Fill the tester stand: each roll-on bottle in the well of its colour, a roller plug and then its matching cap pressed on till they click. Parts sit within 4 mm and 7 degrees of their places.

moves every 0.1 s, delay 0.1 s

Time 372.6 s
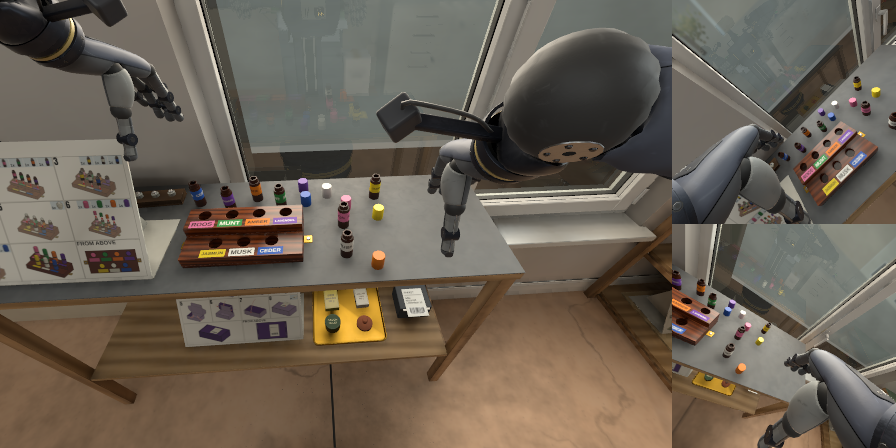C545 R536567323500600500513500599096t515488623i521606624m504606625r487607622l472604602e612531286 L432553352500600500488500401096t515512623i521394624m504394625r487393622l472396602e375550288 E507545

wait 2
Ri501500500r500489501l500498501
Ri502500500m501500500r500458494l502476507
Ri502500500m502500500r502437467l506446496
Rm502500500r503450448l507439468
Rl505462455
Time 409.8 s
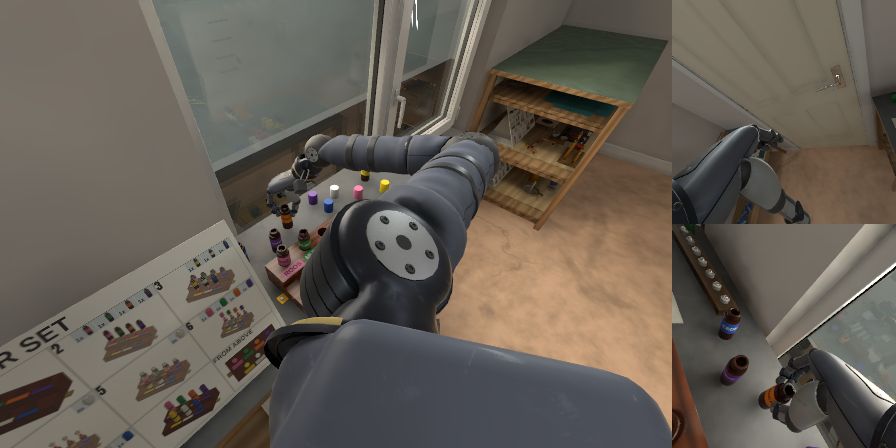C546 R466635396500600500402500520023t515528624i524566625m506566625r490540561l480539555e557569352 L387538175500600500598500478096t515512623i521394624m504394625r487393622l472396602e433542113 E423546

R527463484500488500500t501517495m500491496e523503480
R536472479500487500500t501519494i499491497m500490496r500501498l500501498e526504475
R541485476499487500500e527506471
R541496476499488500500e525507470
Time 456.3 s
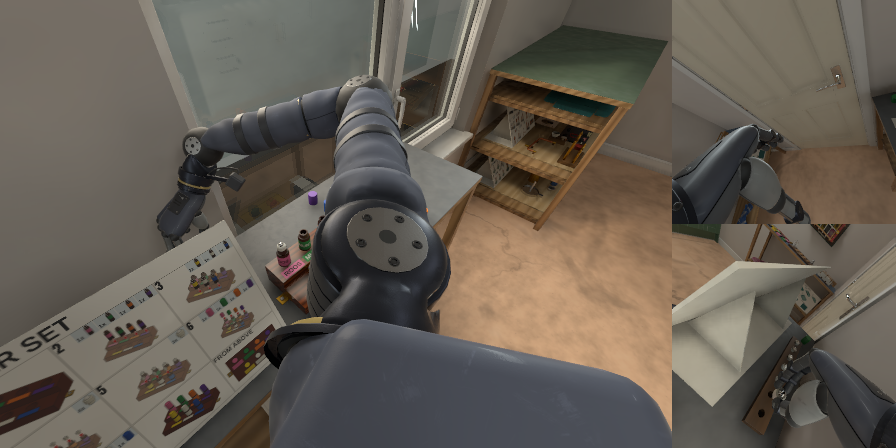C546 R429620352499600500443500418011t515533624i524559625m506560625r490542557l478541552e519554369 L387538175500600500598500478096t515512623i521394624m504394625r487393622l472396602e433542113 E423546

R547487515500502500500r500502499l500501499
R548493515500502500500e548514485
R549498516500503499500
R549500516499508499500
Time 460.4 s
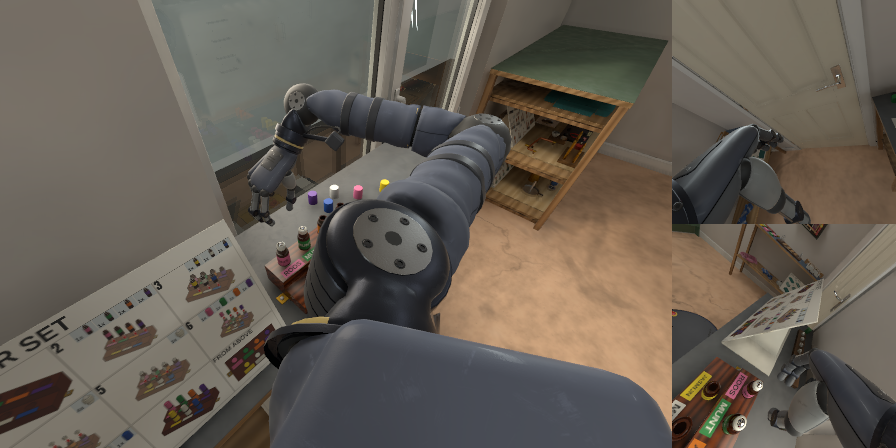C546 R466608363500600500433501426040t515519625i524574625m506574625r490541564l478540557e553562356 L387537175500600500598500478096t515512623i521394624m504394625r487393622l472396602e433542113 E423546

R449500479499493501500l501500501
R449501479500496501500r500499501
R449503479
R450506478l500500501
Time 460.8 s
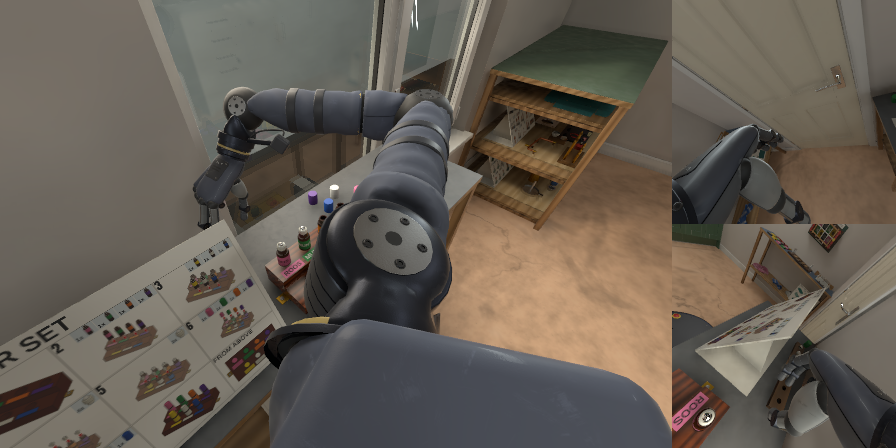C546 R441607353500600500442500418040t515519625i524574625m506574625r490540566l479539559e527555368 L387537175500600500598500478096t515512623i521394624m504394625r487393622l472396602e433542113 E423546

R451513480500499500500
R453520481
R456528482500499501500
R461535484e454499498
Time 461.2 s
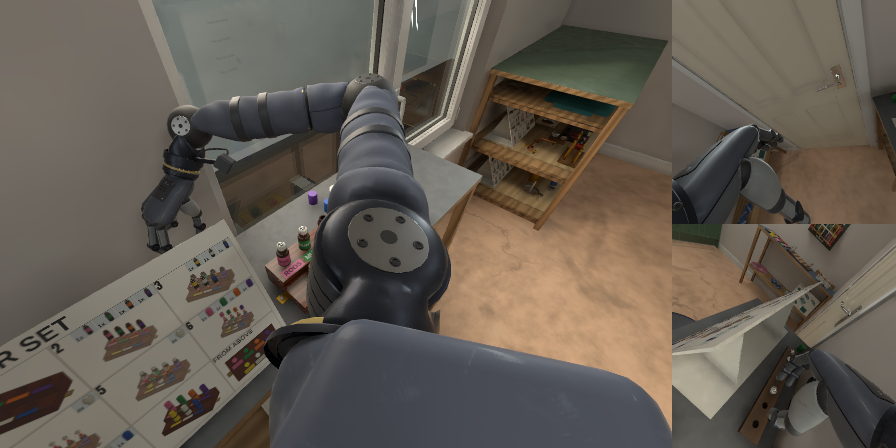C546 R423612345501600500443500418040t515519625i524574625m506574625r490540566l479539560e511553370 L387537175500600500598500478096t515512623i521394624m504394625r487393622l472396602e433542113 E423546

R469541488e459503498
R477544492501499501500e466508495
R486541495e475512495
R493532498e487509497
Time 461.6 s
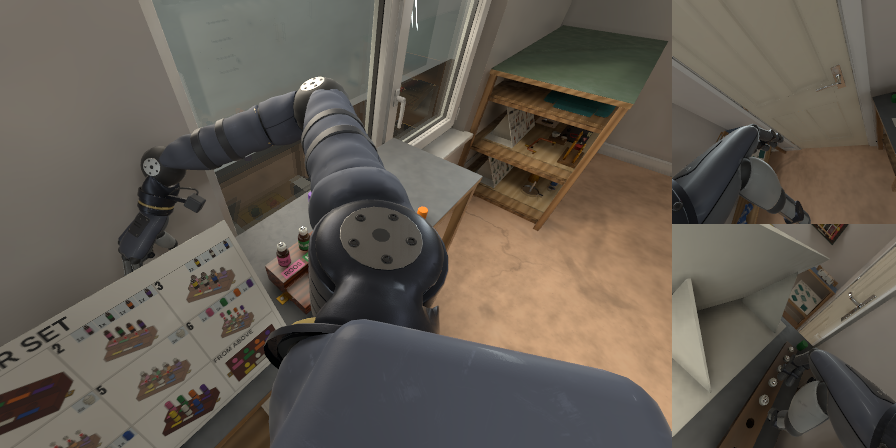C546 R408632339501600500445501417040t515519625i524574625m506574625r490540566l479539560e490556368 L387538175500600500598500478096t515512623i521394624m504394625r487393622l472396602e433542113 E423546

R499521500500500501500
R501511500
R500504500
hold
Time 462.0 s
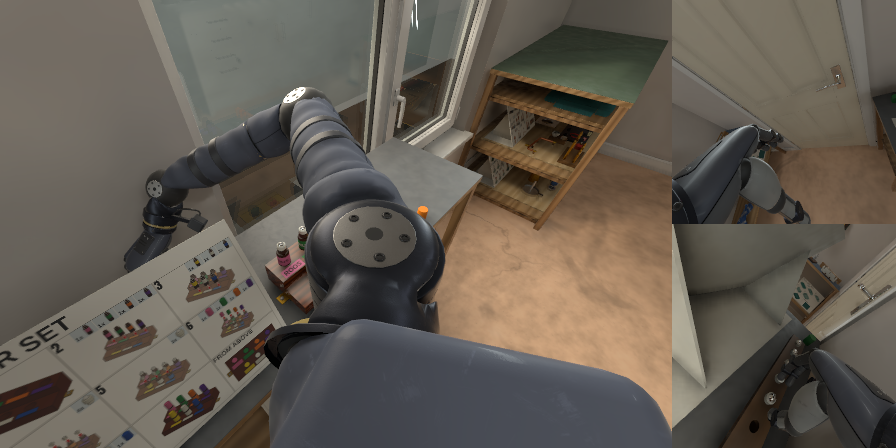C546 R407639338500600500445500416040t515519625i524574625m506574625r490540566l479539560e488558368 L387537175500600500598500478096t515512623i521394624m504394625r487393622l472396602e433542113 E423546

hold
hold
R500508501t500506499i500496500m500496500
R499516501
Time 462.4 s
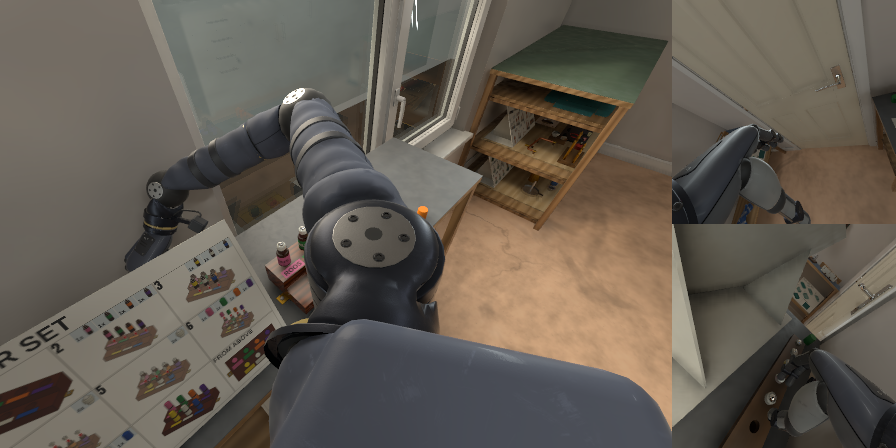C546 R407641339500600500445500417038t515520625i524573625m506573625r490540566l479539560e487558368 L387537175500600500598500478096t515512623i521394624m504394625r487393622l472396602e433542113 E423546

R498518500t500505500i500496500m500496500
R499514500t500503500i500496500m500496500
R500510500t500503500i500496500m500496500
R500506500t500504500i500496500m500496500
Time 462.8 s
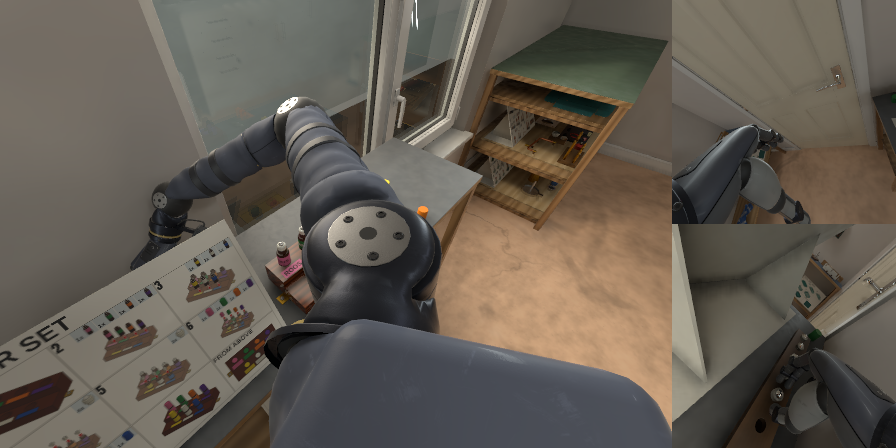C546 R406647339500600500445500417027t515526624i524568625m506567625r490540566l479539560e486561367 L387537175500600500598500478096t515512623i521394624m504394625r487393622l472396602e433542113 E423546

Ri500496500m500496500
Rt500503500i500496500m500496500
Rt500504500i500496500m500496500
Rt500504500i500495500m500496500
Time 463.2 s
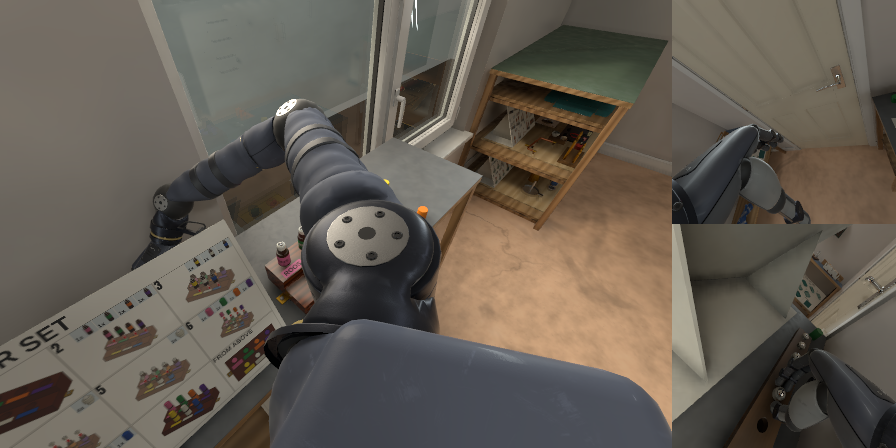C546 R406648339500600500445500417019t515529624i524563625m506562625r490540566l479539560e485561367 L387537175500600500598500478096t515512623i521394624m504394625r487393622l472396602e433542113 E423546

Rt500504500i500495500m500496500
Rt500505500i500495500m500496500
Rt500501500i500499500m501500500
Rt500509497i499497498m500497498r500500499l500500499
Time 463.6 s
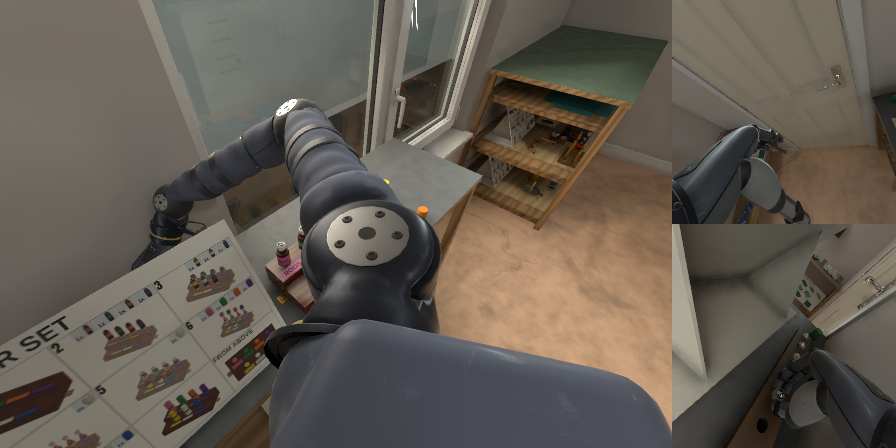C546 R406647339500600500445500417014t515531625i524560626m506560626r490540566l479539560e485561367 L387537175500600500598500478096t515512623i521394624m504394625r487393622l472396602e433542113 E423546

Rt501516495i498493497m500494497r500500497l500500497
Rt502520493i498490497m499491496l501500497
Rr500500497
Ri498489496m499491496r500500497l501501498
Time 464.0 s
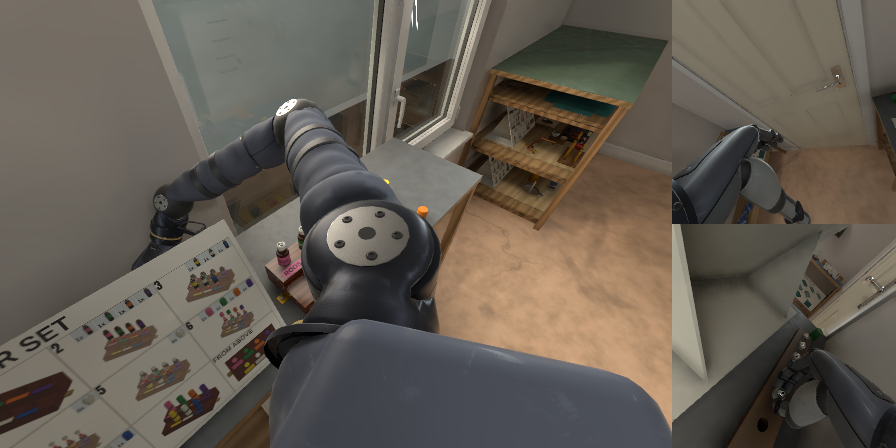C546 R406648339500600500445500417011t515533624i524559626m506559625r490540563l479539557e485561367 L387537175500600500598500478096t515512623i521394624m504394625r487393622l472396602e433542113 E423546

Rl500500498
Ri498490496r500500497l500500498
Rr500500497l500500498
R500499500
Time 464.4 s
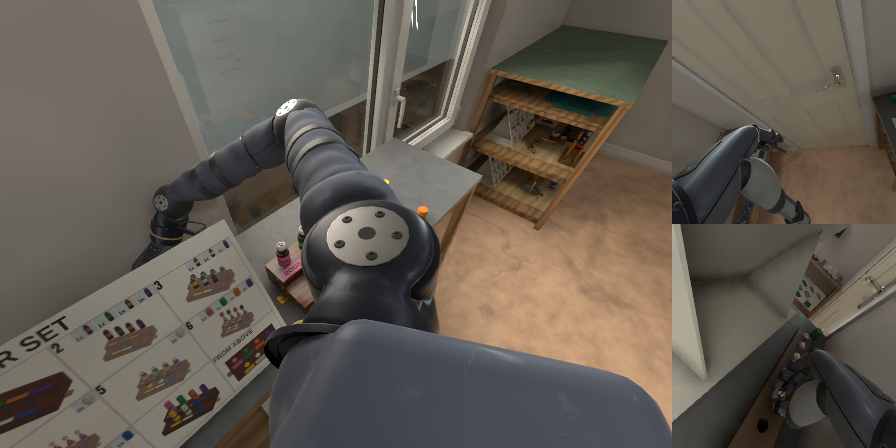C546 R406648339500600500445500417011t515533624i524559625m505559625r491540559l479540554e485561367 L387537175500600500598500478096t515512623i521394624m504394625r487393622l472396602e433542113 E423546

R500488500r500501498l500501498
R501475502
R505461506500501500500e515484505
R511454511r499501499l500501499e523482506
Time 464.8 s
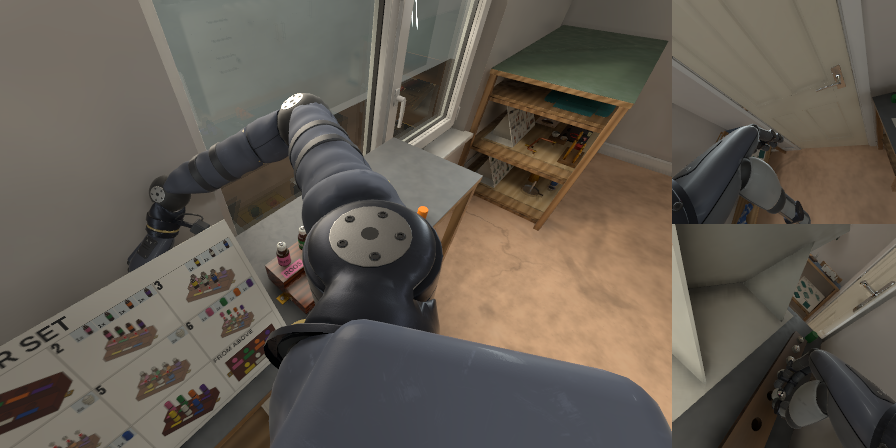C546 R407638340500600500444500417011t515533624i524559625m505559625r491541558l479541552e489558368 L387538175500600500598500478096t515512623i521394624m504394625r487393622l472396602e433542113 E423546

R518454519500501500500e531485507
R525459526500502500500e537491505
R530466532r500501499l500500499e538495502
R533474536499501500500e537498501
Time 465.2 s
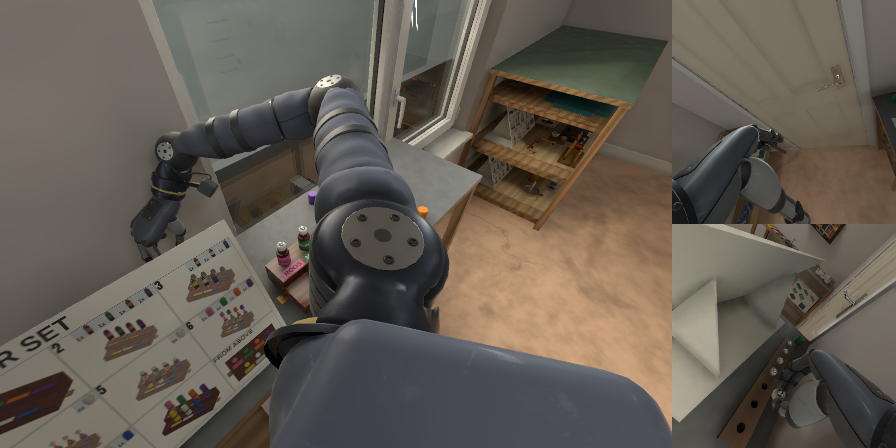C546 R417620351500600500443500418011t515533624i524559625m505559625r490541557l478542551e504553370 L387538175500600500598500478096t515512623i521394624m504394625r487393622l472396602e433542113 E423546

R536483537499501500500
R538490538500502499500
R541496537
R542499536500503500500
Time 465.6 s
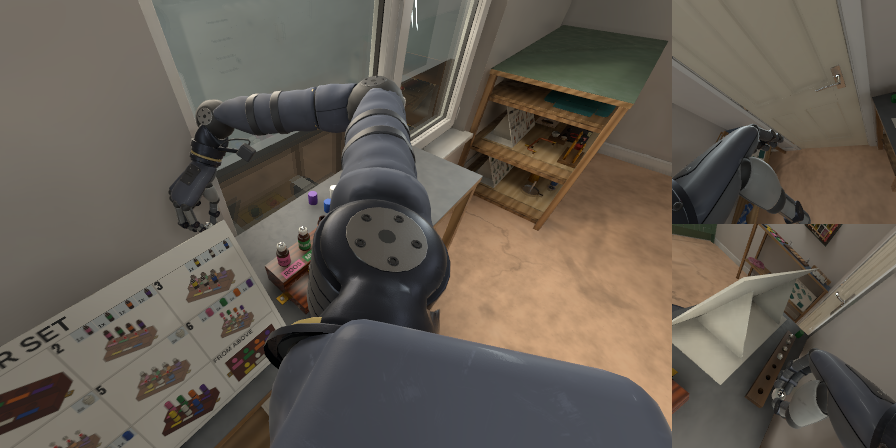C546 R433615367500600500441500419011t515533624i524559625m505559625r490542556l478542551e520554369 L387538175500600500598500478096t515512623i521394624m504394625r487393622l472396602e433542113 E423546

R545500531500508500500
R549500526500515499500e547509486
R552500519500518499500
R553500513500519500500
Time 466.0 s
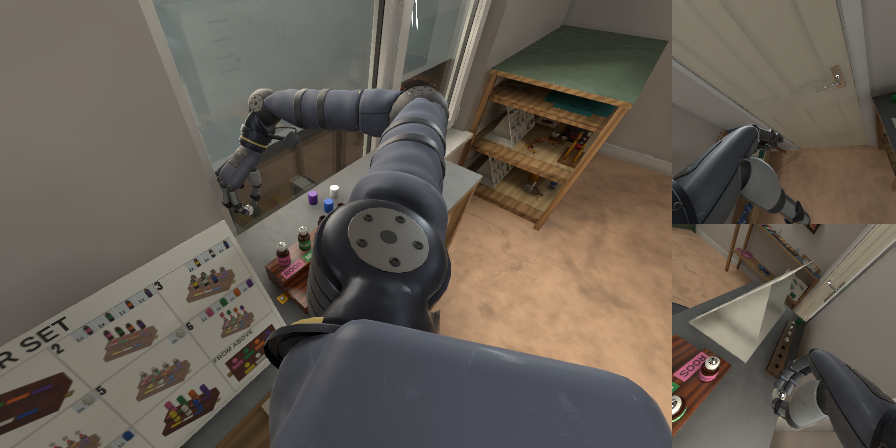C546 R454615378500600500427500432011t515533624i524559625m505559625r490542556l478542551e540557364 L387538175500600500598500478096t515512623i521394624m504394625r487393622l472396602e433542113 E423546

R554500508500519500500
R555500505500518499500
R554500502500518499500e547505464
R551502500500518500500e542507462
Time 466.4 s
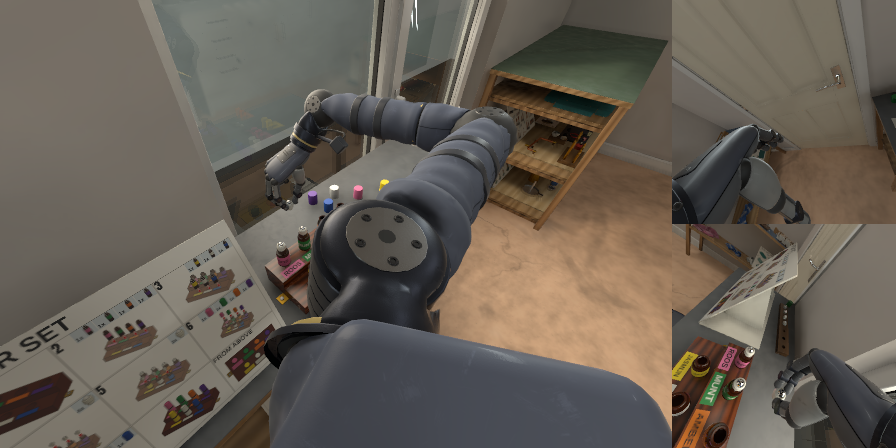C546 R478615381500600500411500455011t515533624i524559625m505559625r490542556l478542551e562560350 L387538175500600500598500478096t515512623i521394624m504394625r487393622l472396602e433542113 E423546

R542505500500515500500
R531508500500511500500
R516509500500506499500
R505508500
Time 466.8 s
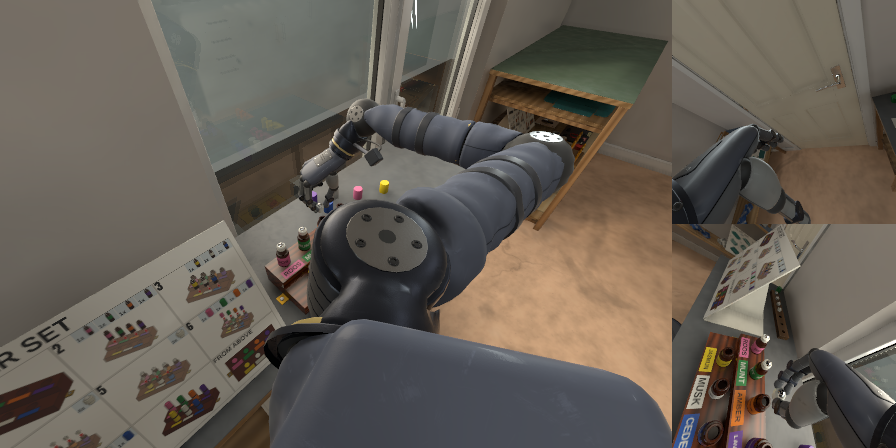C546 R491618381499600500404499471011t515533624i524559625m505559625r490542556l478542551e571562340 L387538175500600500598500478096t515512623i521394624m504394625r487393622l472396602e433542113 E423546

R500505500
hold
hold
hold
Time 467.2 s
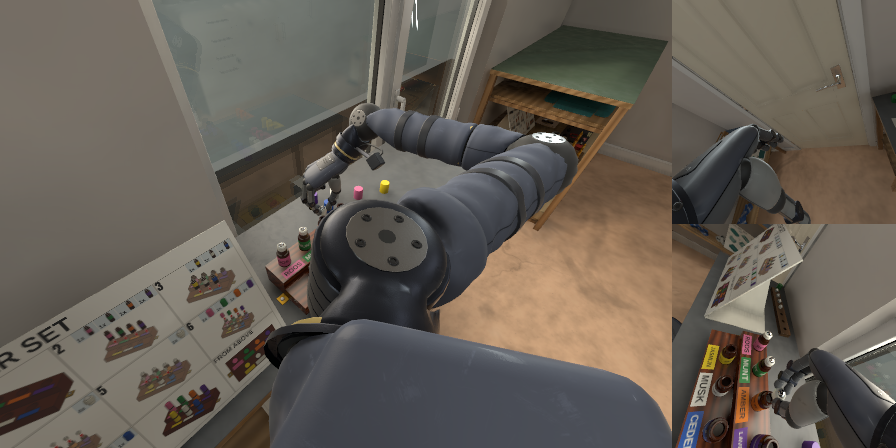C546 R492620381500600500404500471011t515533624i524559625m505559625r490542556l478542551e572562339 L387538175500600500598500478096t515512623i521394624m504394625r487393622l472396602e433542113 E423546

R500505500t503527489i497485494m500488494r500501500
R500511499t503531486i497483493m500486493
R500512500m500485493
R501511500t504531486i496483493
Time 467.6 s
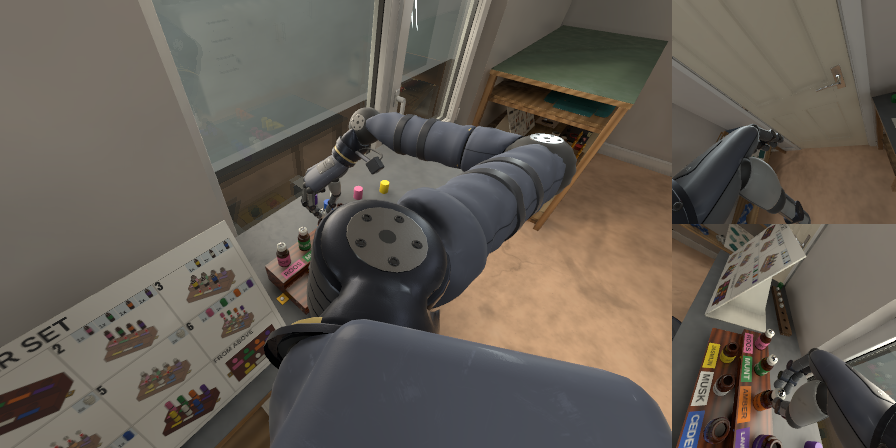C546 R492623381501600500404500471010t515534624i525558625m506559625r490543556l478542551e572562339 L387538175500600500598500478096t515512623i521394624m504394625r487393622l472396602e433542113 E423546

R501511500m499484492
R500512500
R500512500
R501515500
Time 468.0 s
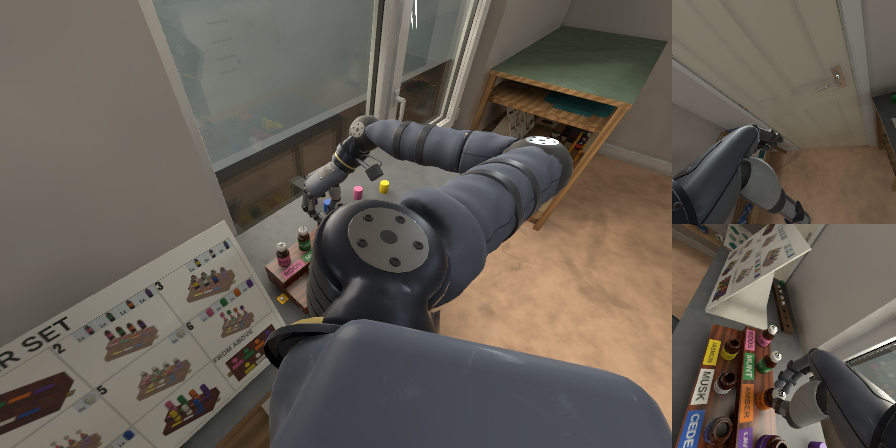C546 R491626381500600501404500471010t515534624i523559625m507559625r490543556l478542551e571563341 L387538175500600500598500478096t515512623i521394624m504394625r487393622l472396602e433542114 E423546

R501515500
R502515501499500499500
R502514501
hold
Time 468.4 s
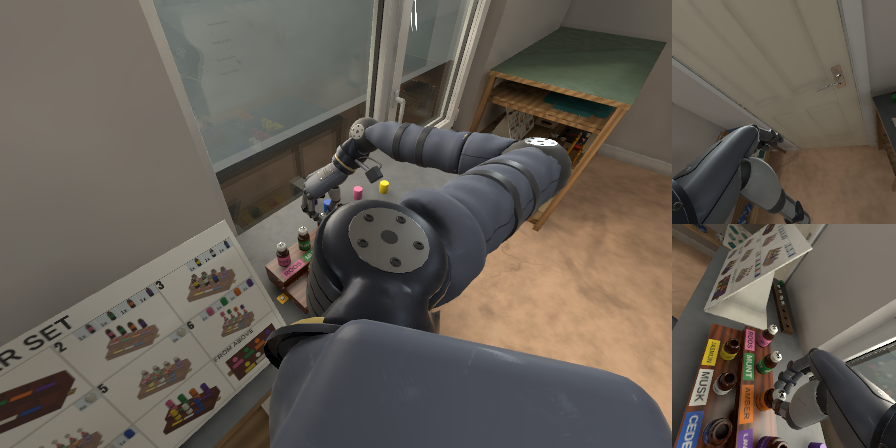C546 R491626382499600501404499472011t514532624i523557625m507558624r490543556l478542551e571564341 L387538175500600500598500478096t515512623i521394624m504394625r487393622l472396602e433542114 E423546

Rt503526490i498489496m499489496
R502511501t501509498i500496499m500496499
R502507501t500499500i500501500m500501500
R502504501t500498500i500502500m500502500
R502501501t500497500i499503500m500504501
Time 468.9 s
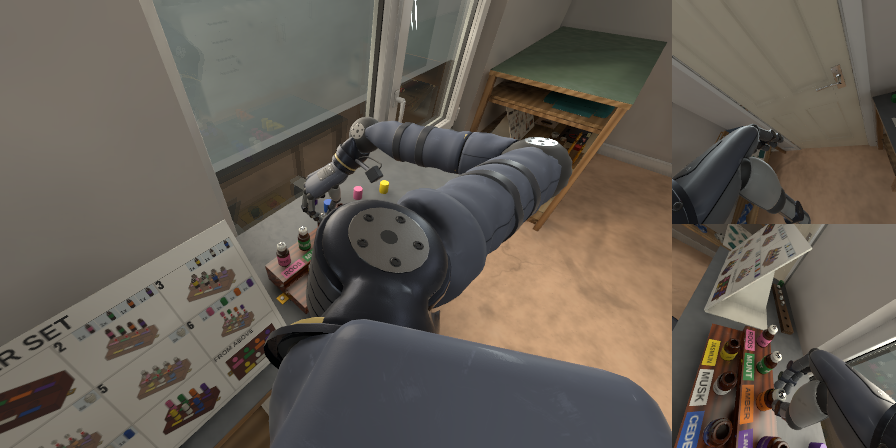C546 R491626381499600500404500471013t514530624i523559625m507558623r490543556l478542551e571563340 L387538175500600500598500478096t515512623i521394624m504394625r487393622l472396602e433542113 E423546

R502499500t500497500i500504500m500505501
R501496499t501490500i500514500m500515502r500500503l500499504
R499486499r500499504l500499503
R495477500500498500500m500509501r500497505l501498506
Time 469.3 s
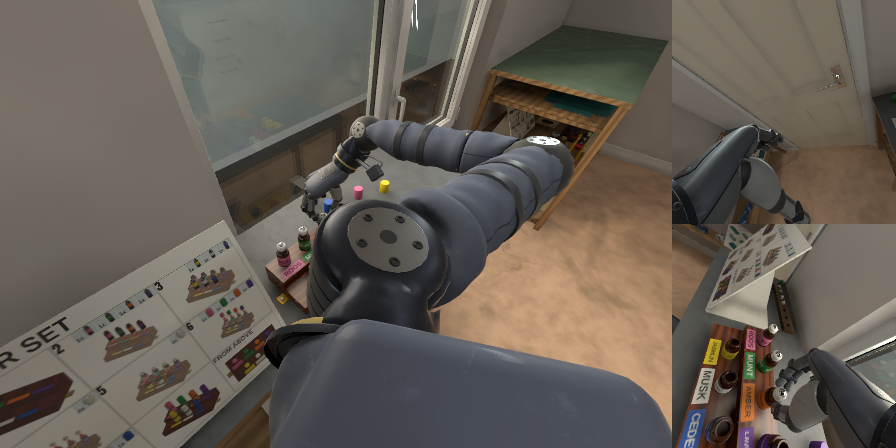C546 R492625381500600500404500471030t514523624i523568625m507569625r490543558l478541553e571562339 L387538175500600500598500478096t515512623i521394624m504394625r487393622l472396602e433542113 E423546

R478479501500492500500r500498505l500500503
R459487500500485500500r500500504l500500503
R448495500500482500500r500501503l500500502
R445499499500482500500r500500502e454501538
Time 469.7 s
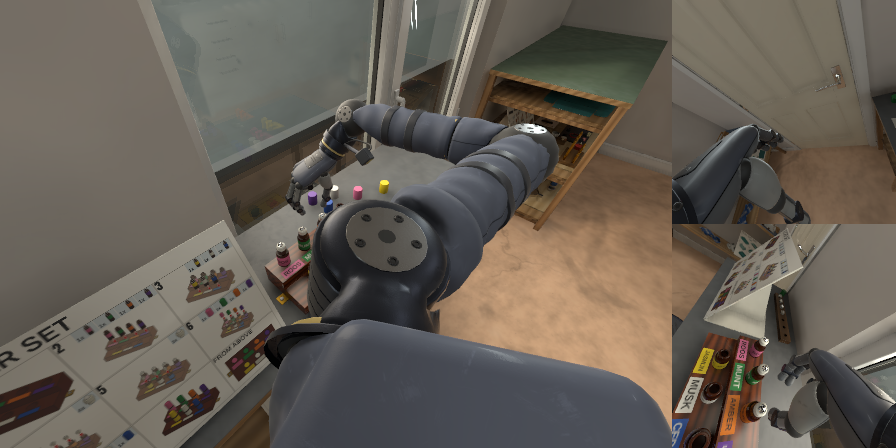C546 R480618381500600500410500457040t515519624i523574625m507574625r490541564l478540557e561560351 L387538175500600500598500478096t515512623i521394624m504394625r487393622l472396602e433542113 E423546

R445500497500482500500
R447499493500482500500r500499501l501500501
R448500488500482500500r500500501
R449500484500482500500
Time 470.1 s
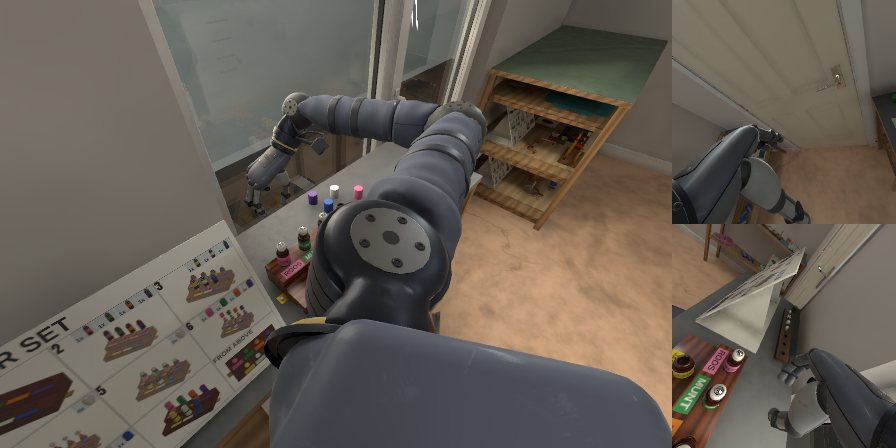C546 R457617379500600500424500434040t515519624i523574625m507574625r490540565l479540559e539558364 L387538175500600500598500478096t515512623i521394624m504394625r487393622l472396602e433542113 E423546

R452500478500485500500l500499501
R454500472500489501500
R457500468500493501500
R459500465
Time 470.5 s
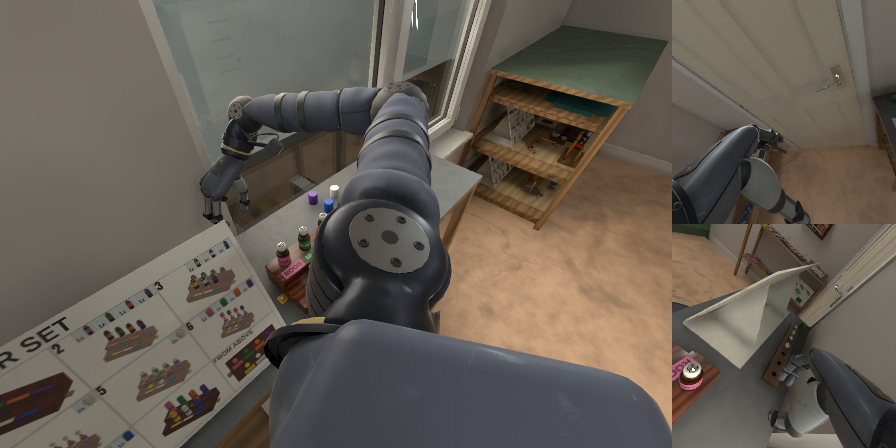C546 R436617368500600500439500420040t515519624i523574625m507574625r490540566l479539560e520554369 L387538175500600500598500478096t515512623i521394624m504394625r487393622l472396602e433542113 E423546

R461500463500499500500
R462500462500498500500
R462501461
R463504460500499501500e463494498 Le500500500
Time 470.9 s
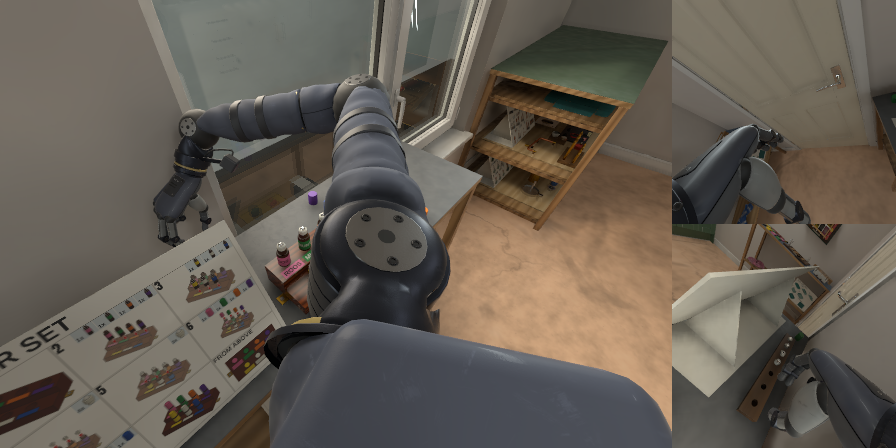C546 R419618352501600500442500418040t515519624i523574625m507574625r490540566l479539560e504553370 L387538175500600500598500478096t515512623i521394624m504394625r487393622l472396602e433542113 E423546

R465511462500499501500e462494496
R468519464500499501500
R473530469500499500500
R479536476500498501500
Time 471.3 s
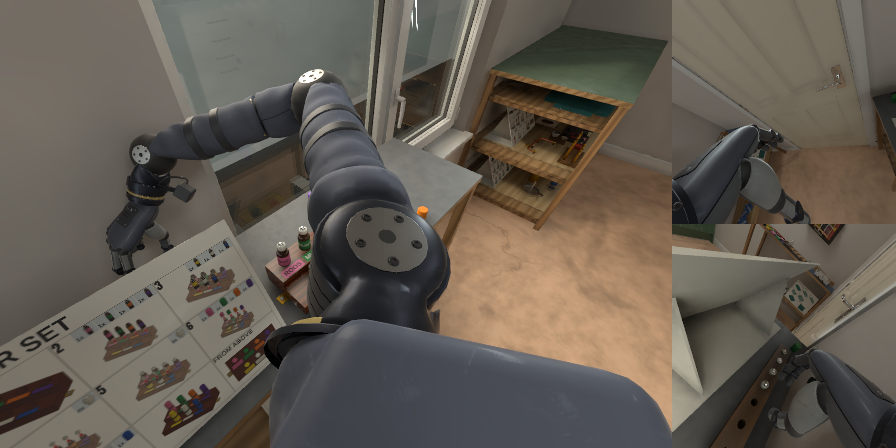C546 R404624336501600500444500417040t515519624i523574625m507574625r490540566l479539560e487552368 L387538175500600500598500478096t515512623i521394624m504394625r487393622l472396602e433542113 E423546

R487535485
R494530493
R498520498
R500511500
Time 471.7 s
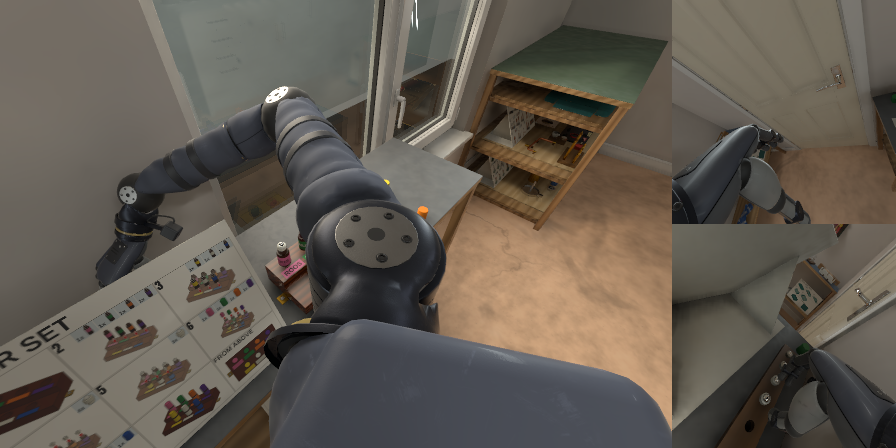C546 R399638330500600500445500417040t515519624i523574625m507574625r490540566l479539560e480558365 L387538175500600500598500478096t515512623i521394624m504394625r487393622l472396602e433542113 E423546

R500504500
hold
R500500500
hold
hold
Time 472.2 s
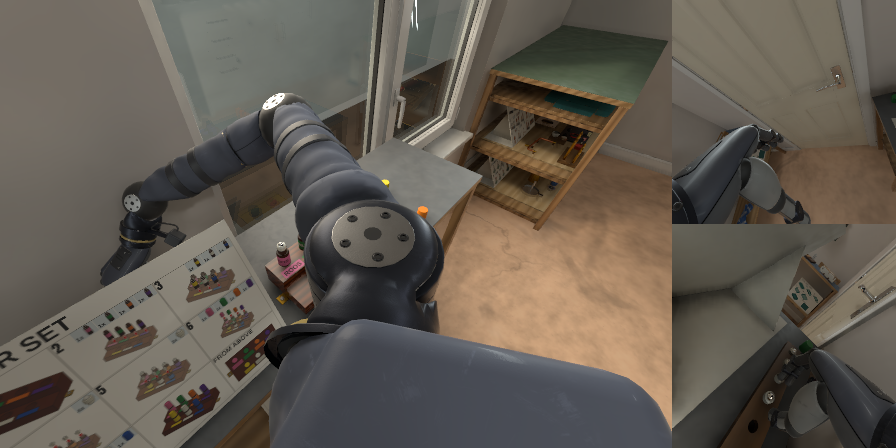C546 R399640330500600500445500417040t515519624i523574625m507574625r490540566l479539560e480559365 L387538175500600500598500478096t515512623i521394624m504394625r487393622l472396602e433542113 E423546

R501508499t500505500i501496500m500495500e497500499
R501515499
R500517499i500496500m500495500
R500515500t500504500i500496500m500495500
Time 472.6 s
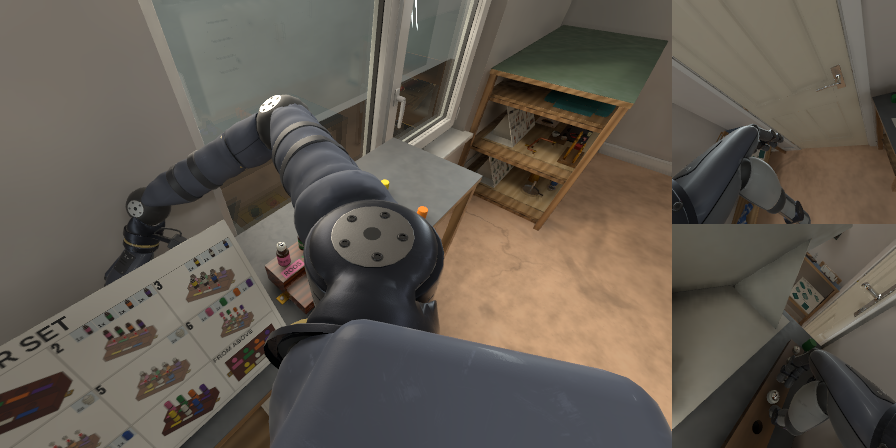C546 R399645330500600500445500417031t515523624i524570625m507569625r490540566l479539560e479560365 L387537175500600500598500478096t515512623i521394624m504394625r487393622l472396602e433542113 E423546

R500511500i500496500m500495500
R500506500t500504500i500496500m500495500
Rt500504500i500496500m500495500
Rt500504500i500496500m500495500
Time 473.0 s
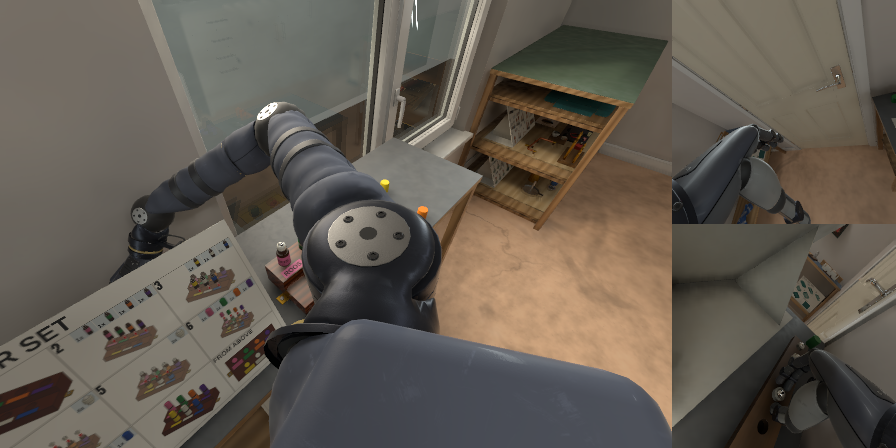C546 R399648330500600500445500417022t515527624i524565625m507563625r490540566l479539560e478562364 L387537175500600500598500478096t515512623i521394624m504394625r487393622l472396602e433542113 E423546

Rt500505500i500496500m500495500
Rt500505500i500496500m500495500
Rt500505500i500496500m499500500
Rt500503500i500496501
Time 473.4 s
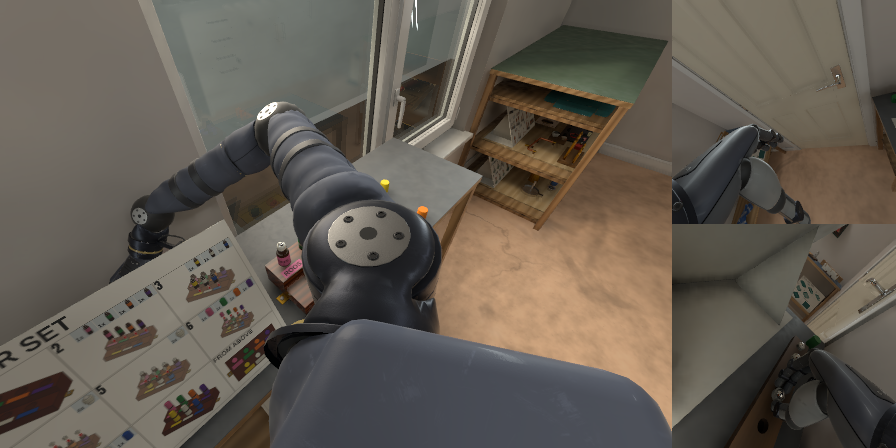C546 R399647330500600500445500417015t515530625i524560625m506560626r490540566l479539560e478562364 L387537175500600500598500478096t515512623i521394624m504394625r487393622l472396602e433542113 E423546

Rt500500499i500496500m500501499
Rt501508498i499497499m500494498l500500499
R500500501t502516495i498494497m500491497r500500497l501500497
R501489501t502522493i498492496m500489496
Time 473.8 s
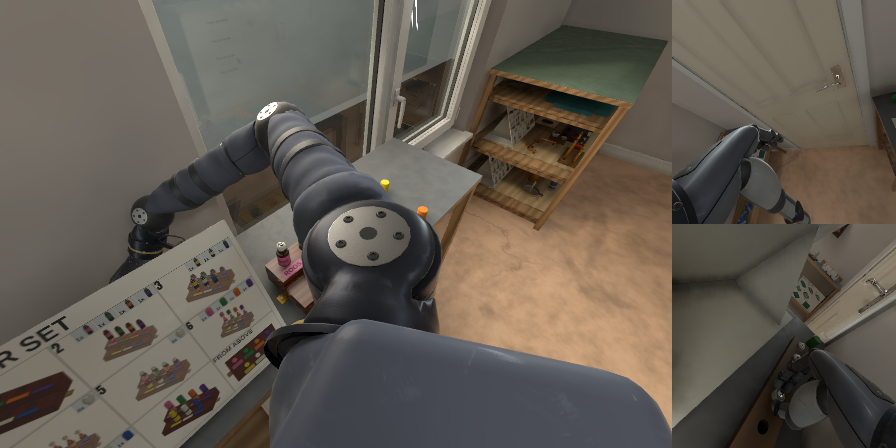C546 R399648330500600500445500417012t515532624i524559625m506558625r490540565l479539559e478562364 L387537175500600500598500478096t515512623i521394624m504394625r487393622l472396602e433542113 E423546

R501475501r500500497l501501497
R505461506r500500497l501500497e513480506
R511453512i498491497l500500498
R518454519500501499500r500500497l500500498
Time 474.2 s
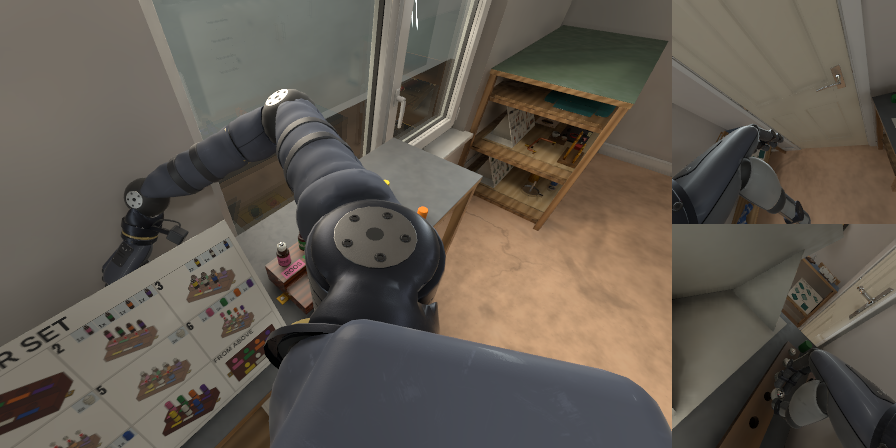C546 R401633333499600500445500417011t515533624i524559625m507559625r491540561l479539555e484555367 L387538175500600500598500478096t515512623i521394624m504394625r487393622l472396602e433542113 E423546

R524459526500501499500
R529466532r500500497l500501498
R532474536500501500500
R535483539
